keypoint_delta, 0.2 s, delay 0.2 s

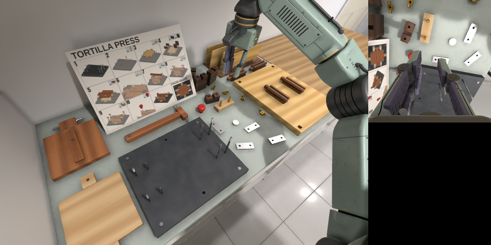R 175 353 522, 0 100 -1, 71 -1 -70, 26. Base. Camera 1444, 2 78 63, 100 -3 0

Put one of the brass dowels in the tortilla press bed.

R538583544501501498497501507
